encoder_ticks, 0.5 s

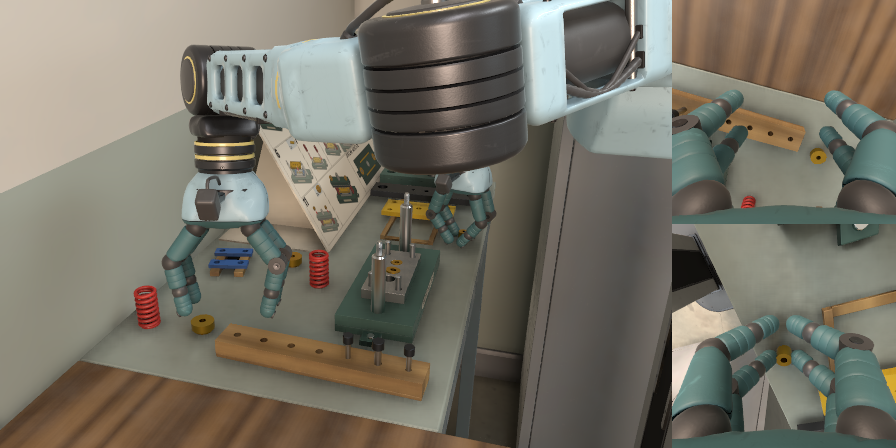R joints 82 41 -120 135 -120 71 -64, 261 -115 838, 0 0 -100, 97 -25 0, 5, tips 19 -11 130, 19 10 129, -19 14 131, -19 -14 131. L joints 83 63 -93 106 -102 92 58, 447 329 935, -5 20 -98, 97 25 0, 69, tips 19 42 131, 19 -42 131, -19 -43 131, -19 43 131. Torso joints 728. Base. Camera 166 850 1273, 28 -87 -40, -95 -30 -1
2985,2513,683,3588,678,2855,1316,5,19,-11,130,19,10,129,-19,14,131,-19,-14,131,2993,2770,991,3253,888,3097,2707,69,19,42,131,19,-42,131,-19,-43,131,-19,43,131,728,0,0,2048

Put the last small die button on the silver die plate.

2997,2508,748,3619,736,2906,1469,0,19,-8,128,19,3,126,-19,1,126,-19,-1,126,2993,2771,991,3253,888,3097,2707,69,19,42,131,19,-43,131,-19,-43,131,-19,43,131,728,0,0,2048
